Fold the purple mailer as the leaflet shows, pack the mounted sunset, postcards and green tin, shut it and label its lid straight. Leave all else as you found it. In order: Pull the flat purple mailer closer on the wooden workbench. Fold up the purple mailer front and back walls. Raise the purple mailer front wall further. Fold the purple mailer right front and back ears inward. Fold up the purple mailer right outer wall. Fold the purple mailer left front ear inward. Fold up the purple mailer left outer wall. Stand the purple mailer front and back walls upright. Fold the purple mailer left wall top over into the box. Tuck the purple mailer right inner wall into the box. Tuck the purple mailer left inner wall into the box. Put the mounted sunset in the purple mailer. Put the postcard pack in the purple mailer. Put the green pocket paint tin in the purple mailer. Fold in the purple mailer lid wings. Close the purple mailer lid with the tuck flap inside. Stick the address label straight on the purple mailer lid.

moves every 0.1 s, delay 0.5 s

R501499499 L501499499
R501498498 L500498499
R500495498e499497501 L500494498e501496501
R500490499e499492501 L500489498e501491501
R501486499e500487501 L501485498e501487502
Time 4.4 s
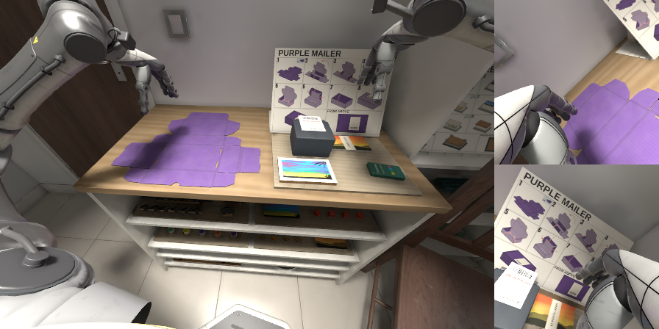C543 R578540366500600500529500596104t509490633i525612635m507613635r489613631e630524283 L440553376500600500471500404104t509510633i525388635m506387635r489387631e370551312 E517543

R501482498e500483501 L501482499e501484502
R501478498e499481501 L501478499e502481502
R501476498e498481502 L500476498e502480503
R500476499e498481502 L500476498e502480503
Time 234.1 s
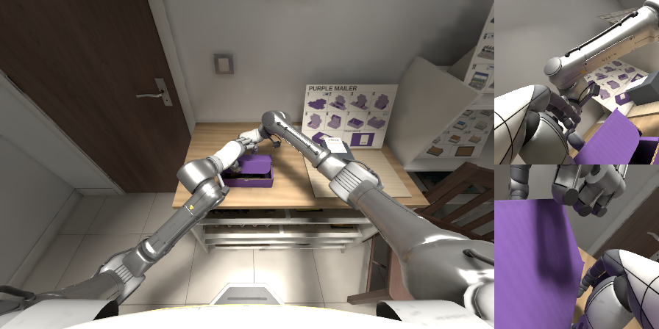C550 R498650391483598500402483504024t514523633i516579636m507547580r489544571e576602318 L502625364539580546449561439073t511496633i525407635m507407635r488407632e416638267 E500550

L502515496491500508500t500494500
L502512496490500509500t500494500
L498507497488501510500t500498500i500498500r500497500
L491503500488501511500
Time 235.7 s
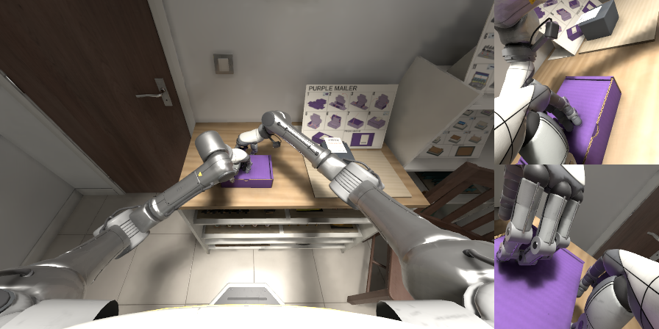C550 R498650391483598501402483504024t514523634i516579636m507547580r489544571e576602317 L494641356494600494435492424058t512487634i525413635m507411635r488411632e415624294 E500550

R513462506 L500489499i500499500
R521452505500502499500 L501485499
R528452500500505498500i500499500 L501484499500499500500i500501500m500501500
R528464498500510497500t500501500i500497499 L499486500501497500500i500501500
R525477501500515495500t500507499i501491498m500500498r500500498 L498490501501496500500t500499500r500501500
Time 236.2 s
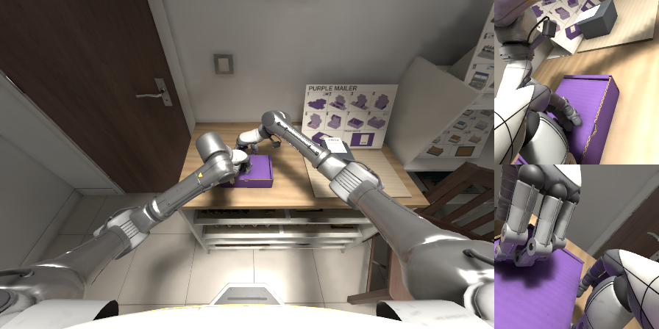C550 R498649391483598500402483504024t514523633i516579636m507547580r489544571e576602318 L494641356494600494435491424059t512487634i525412635m507411635r488411632e416624294 E500550

R521487502499517494500t500501501i500499500m499500500r500500501 L497492502501495500500
R519491503499518494500t500505500i500496500r501500500 L497493502501495500500i500501500m500501499
R519492504500518494500t499498501i499504501m500500501r500500501 L497494501501495501500t500499500
R518492503501518494500t500499500i500501500 L498496501501495501500m500501500r500501500
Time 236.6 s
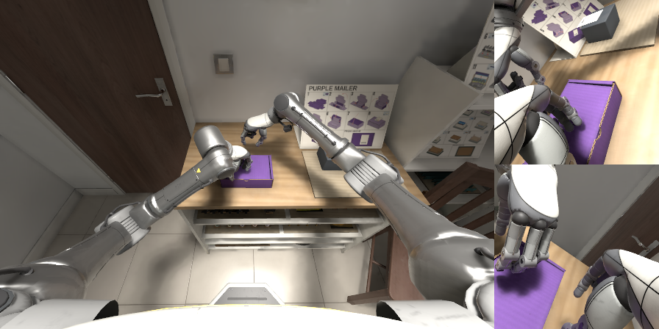C550 R508629392485599502402485509024t514523634i516579636m507547580r489544571e585596319 L494636356494600494436491424058t512487634i525412635m507412636r488411632e416623296 E500550

R518494503501518494500 L498497501501495500500t500497500i500502500m500501500
R517495503500518494500t500501500 L498497501501495500500t500499500i500501500
R516495503500518495500t500501500 L497498501501495501500t500497500i500502500r500501500
R516495503501519496500 L497498501501495501500t500499500i500501500m500501500
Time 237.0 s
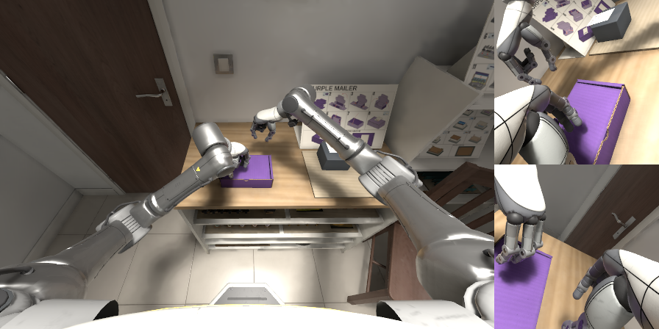C550 R518624394494600504407493535018t515527634i517574635m506547580r490544571e594595317 L493632357495600495442493419057t513486634i525413635m507413635r488412632e417622297 E500550

R516495503502519497500t500502500i500499500 L497497501501495500500t500497500i500502500r500501500
R515495503502518497500t500508499i500494499m500500499r500500499 L497497501501494500500t500499500i500501500r500501500
R515497502502518498500t500501500i499499500m500500501r500500501 L497498501501494501500m500501500
R515497502502519498500t500504499i500496499m500501500r500500499 L497498501501495501500r500501500
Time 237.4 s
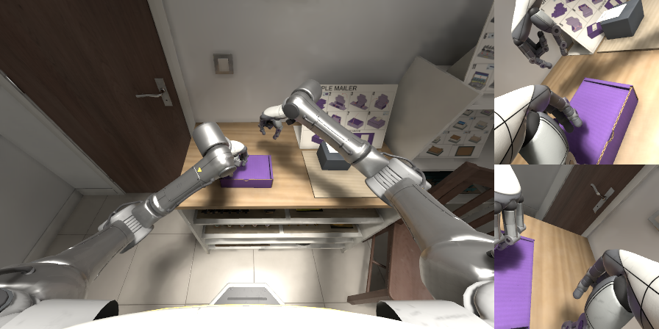C550 R526622396504600504420501559020t514526634i517576635m507547580r489544571e598595315 L492631358495600495449493415054t513484634i525415635m507414635r489413632e418623297 E500550

R515497503502519498500t499496501i499502501m500500501r500500501 L498497501501495500500r500501500
R514497503502518498500t500498501 L498497501501495500500r500502500
R514498502503518498500i500501501 L497498501501495501500m500501500
R515498502503519498500i500499500 L497498501501495501500i500501500
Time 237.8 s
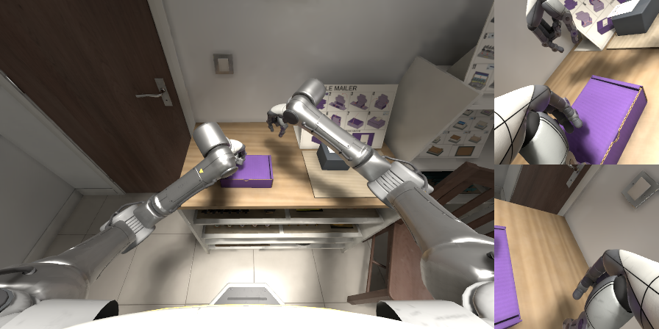C550 R534620398509599504440502580014t515530634i517573635m507547579r489544571e599596313 L491631359494600496456494410050t513482634i525416635m507415635r489414632e419623297 E500550

R515498502503519498500 L497498501501495500500t500497500i500502500
R514498503504518498500i500499500 L497498501501495500500t500499500i500501500r500501499
R514499503504518498500i500499500 L497498502501495500500t500497500i500502500m500501500
R514499502505519498500t500501500 L497498502501495501500t500491499i500506499m500503500r500501500
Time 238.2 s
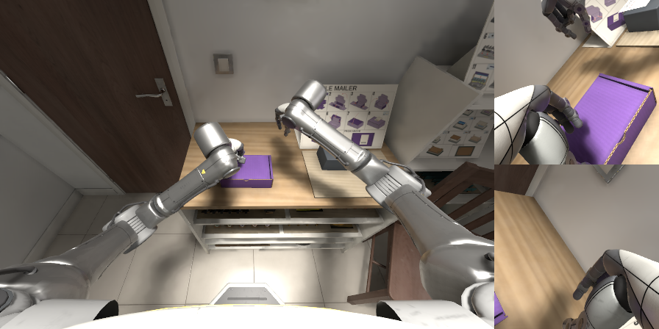C550 R541619399512599504465500594017t515528635i516575636m507547580r489544572e599599312 L490630360494600497463495407050t513482634i525416635m507416635r489415632e420623297 E500550

R514499502505518499500i500499500 L497498501501495501500t500499500i500501500m500502500
R514500502505518499500i500498500 L498498501501495500500m500501500
R514500502506518498500 L498498501501495500500r500501500
R514500502506518498500t500501500e493502502 L497498501501494501500i500499500m500501500
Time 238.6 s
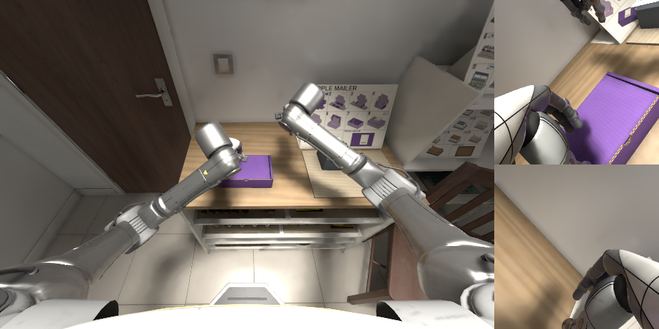C550 R547618401515599506493495600017t515528635i516574636m507547580r489544572e597601311 L489629361494600498471496404047t513481634i525417635m507417635r489417631e421624297 E500550

R514501502506518498500e493501502 L497498501501495501500i500501500r500501500
R514501502507518498500e491502502 L498498501501495500500t500499500r500501500
R513501502507517498500 L498498501501495500500
R514501502507517498500t500501500i499499500 L497498501501495501500i500501500r500501500
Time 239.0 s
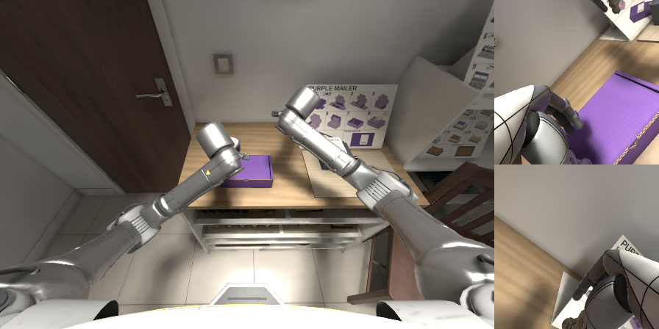C550 R554618402518598508521488597015t515528635i517573636m507547580r489544572e594604311 L488629363494600498478497402043t514478634i525419635m507419635r489417632e422624297 E500550

R514501502508517498500 L497498501501495501500t500497500i500502500r500501500
R514501502509517498500i500498500 L497498501501495500500t500499500i500501500r500501500
R515502502509517497500 L497498501501495500500t500497500i500502500m500501500r500501500
R515503502510516496500t500501500 L497498501501494501500t500500501i500501500r500501500
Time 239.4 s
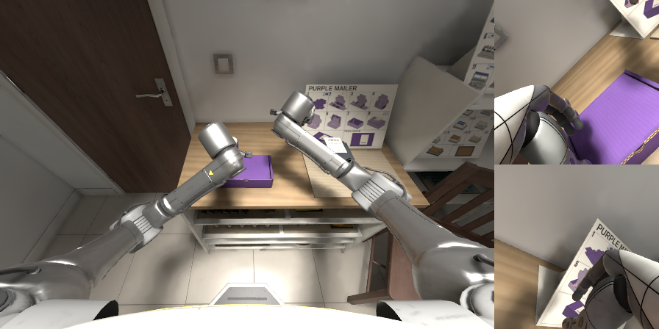C550 R561619404523597513546478586014t515529635i517572636m507547580r489544572e591605311 L487628363493600499486498401043t514479634i525420635m507420635r489419631e424624297 E500550

R514503502510515495500 L498498501501495501500t500499500m500500501r500501500
R515503502510515495500t500501500i500499500 L498498501501495500500m500500501r500501500
R515503502511515495500 L497498501501495500500m500502500r500501500
R514504502512514495500t500501500e491498504 L497498501501495501500r500501500
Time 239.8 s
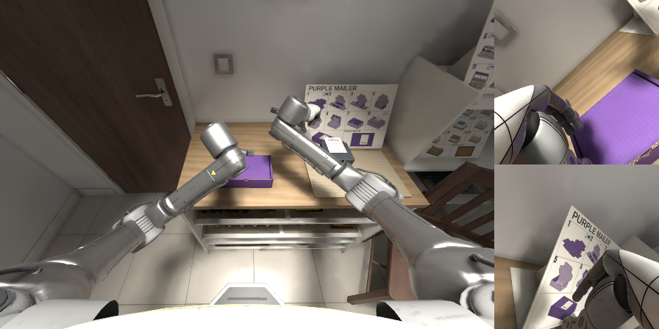C550 R568620406529594518566467568013t515530635i516571636m507547580r489544572e587607311 L485628364493600500494500400040t514477634i525421635m507420635r489420631e425624298 E500550

R514504502512514494500e491497505 L497498501501495501500r500501500
R515505502512514494500t500501500i500499500 L497499501501495500500i500501500m500501500r500501500
R516508502512514494500 L497498501501495500500t500497500i500502500r500501500
R516511502511514495500 L497498501501494500500t500499500i500501500
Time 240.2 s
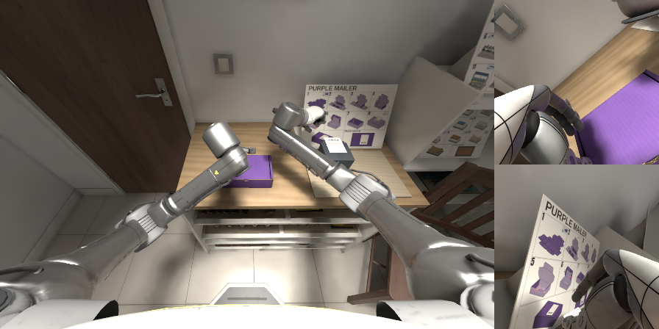C550 R575621407540589524577454544011t515531635i517570636m507547580r489544572e583608312 L484627365492600501502501400039t514476634i525422635m507420636r489421631e427624298 E500550

R516524502509511496500 L498498501501494501500t500497500i500501500m500501500r500501500
R515537501506507497500 L498498501501495501500t500501500
R510530499503504498500
R503511498 L499499500
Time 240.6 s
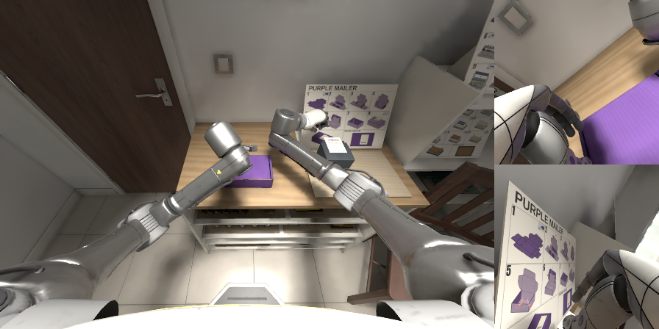C550 R582623409553580529579441518010t515532635i517569636m507547580r489544572e579607313 L483627366492600501510502401037t514476634i525423635m506422635r489422631e428624298 E500550

L499499499
hold
hold
R504501499
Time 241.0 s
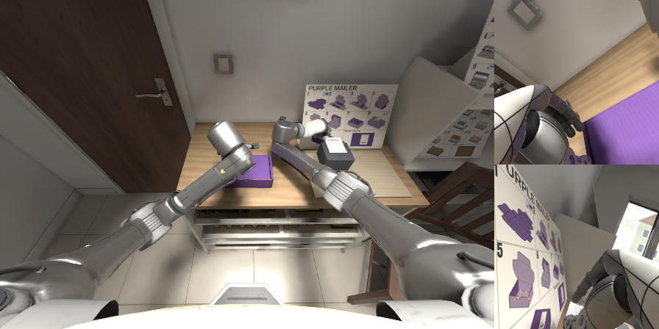C550 R590635410562573529577436499010t515532635i517569636m507547580r489544572e572608314 L482626367491600502518504402034t515474634i525424635m506423635r489423631e430624299 E500550

R508504498
R509506497t500499500i500501500
R510506497
R510503497
